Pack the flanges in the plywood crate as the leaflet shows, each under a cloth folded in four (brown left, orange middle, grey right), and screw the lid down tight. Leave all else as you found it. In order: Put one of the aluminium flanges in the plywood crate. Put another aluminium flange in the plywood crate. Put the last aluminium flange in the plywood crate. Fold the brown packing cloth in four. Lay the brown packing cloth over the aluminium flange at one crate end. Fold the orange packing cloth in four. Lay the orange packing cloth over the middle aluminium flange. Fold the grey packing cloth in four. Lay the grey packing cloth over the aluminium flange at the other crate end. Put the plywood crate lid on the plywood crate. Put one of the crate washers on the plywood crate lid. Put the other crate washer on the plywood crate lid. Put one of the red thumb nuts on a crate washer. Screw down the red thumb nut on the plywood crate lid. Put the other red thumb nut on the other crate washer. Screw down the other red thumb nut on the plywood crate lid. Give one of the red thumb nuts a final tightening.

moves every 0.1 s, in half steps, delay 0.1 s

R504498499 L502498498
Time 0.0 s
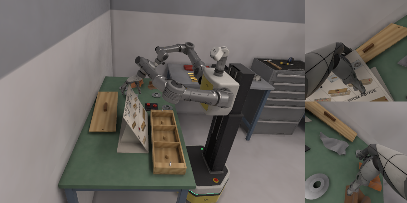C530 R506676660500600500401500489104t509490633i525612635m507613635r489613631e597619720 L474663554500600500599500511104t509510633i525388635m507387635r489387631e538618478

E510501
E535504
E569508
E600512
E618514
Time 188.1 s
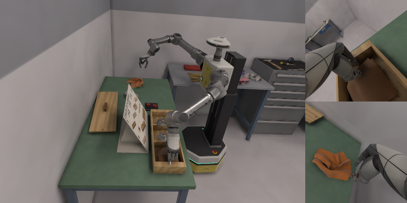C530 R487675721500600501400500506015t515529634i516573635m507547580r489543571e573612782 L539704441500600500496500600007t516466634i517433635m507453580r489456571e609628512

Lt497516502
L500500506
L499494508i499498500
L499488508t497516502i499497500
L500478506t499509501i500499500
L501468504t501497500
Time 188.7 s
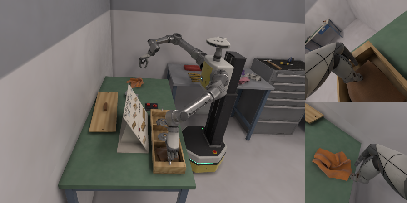C530 R487676721500600501400500507015t515529634i516573635m507547580r489543571e573612782 L538702442500600500497500600024t513482636i516431635m507453580r489456571e609626512

L502458506t502488499
L502452509t502487499e497476505
L500452516t502491499
L500454521
L501458526
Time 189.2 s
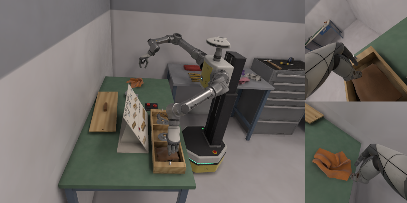C530 R487675721500600501400500506015t515529634i516573635m507547580r489543571e573612782 L538691444500600500497500600010t515468635i517431635m507453580r489456571e611619513

L501460528
L500462531
L500464531
L502468527
L501472523
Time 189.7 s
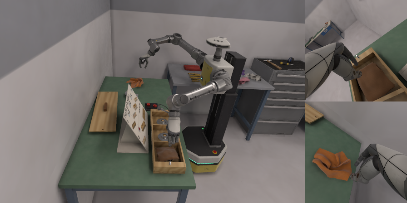C530 R487675721500600501400500506015t515529634i516573635m507547580r489543571e573612782 L538682451500600500497500600010t515468635i517431635m507453580r489456571e616613513

L502478517
L503484513500498500500
L502492509
hold
L501498502
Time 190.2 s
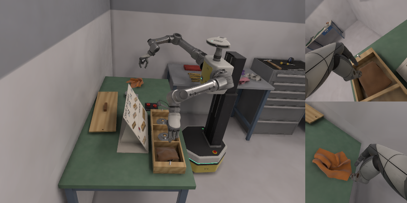C530 R487675721500600501400500506015t515529634i516573635m507547580r489543571e573612782 L538679454500600500496500600010t515468635i517431635m507453580r489456571e617612513

hold
L502496506500502500500t500502500i500498500
L502494517500504500500t500503500i500497500
R500498503 L502492530500508500500
R497498505 L502490546500512500500
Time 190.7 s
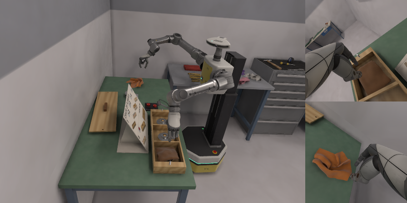C530 R487675721500600501400500506015t515529634i516573635m507547580r489543571e573612782 L537678457500600500499500600013t515470635i517429635m507453580r489456571e619611513

R497498505499502498500 L501488560500514500500
R495498507 L500486574500518500500
R494498505 L498484584502522499500
R494498505 L501482587502522499500
R494498505 L501482587503522500500e520486501
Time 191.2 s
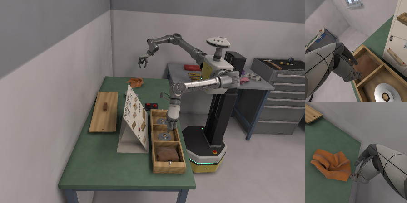C530 R485675722501600500400501507015t515529634i516573635m507547580r489543571e572612782 L537675476500600499516501599014t515471635i517428635m507453580r489456571e628608512

R494498505 L499484588503522500500
R494498505 L499484588502522499500
R494498505 L500484589502524499500
R494498505 L499486588502524499500
R494498505 L499484588502522499500
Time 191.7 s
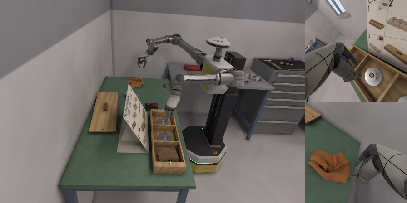C530 R483675723501600500400501507015t515529634i516573635m507547580r489543571e571613781 L537671500500600499537501593014t515471635i517428635m507453580r489456571e632606511

R494498505 L501484587502522499500
R494498505 L499484588503524500500
R494498505 L498486586503522500500e487484509
R494498505 L492490586502522499500e476480512
R494498505500502500500 L486494585502522499500e468482515
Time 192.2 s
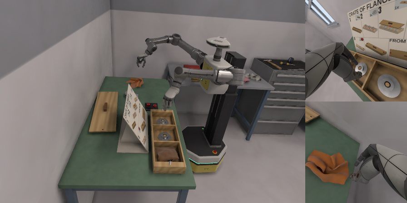C530 R481675724500600500400500507015t515529634i516573635m507547580r489543571e571613781 L536668523500600500555500583014t515471635i517428635m507453580r489456571e631602513

R494498502 L484498585502520499500e461484515
R494498502 L481500585501520502500e458482518
R494498505 L477500583501520502500
R494498505 L477500583502520499500
R495496504 L477502583502520499500
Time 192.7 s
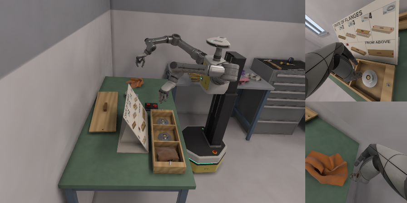C530 R478675725501600500400501508015t515529634i516573635m507547580r489543571e570614780 L530669545500600500570500571014t515471635i517428635m507453580r489456571e620598518

R495498504 L477502583501520502500
R494498505 L480502584501520502500
R494496505 L480502584501520502500e446484533
R494496502 L477502583500520500500e445484537
R494498502 L477500583500520500500e445488537
